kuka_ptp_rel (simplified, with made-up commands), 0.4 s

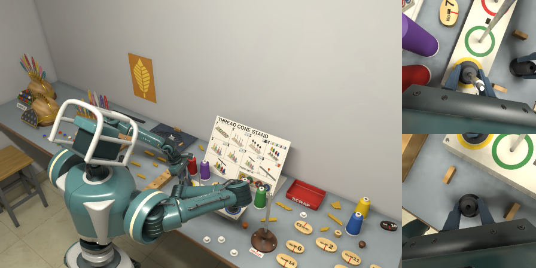R joints 93 37 -124 132 -138 53 70, 354 -75 25, 33 29 -90, 68 -74 1, 36. L joints 96 21 -117 89 -75 41 -20, 492 -8 52, 8 -42 -90, -99 -17 -1, 36. Torso joints 409. Base. Camera -440 -798 1204, 65 49 -58, 59 -81 -2

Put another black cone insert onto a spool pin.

R: PTP_REL {A1 -0.02, A2 0.08, A3 -0.03, A4 0.02, A5 -0.04, A6 -0.04, A7 -0.05}
R: GRIP(0.0)
L: PTP_REL {A1 -0.15, A2 -0.07, A3 0.02, A4 -0.15, A5 -0.05, A6 -0.02, A7 -0.05}
L: GRIP(0.0)
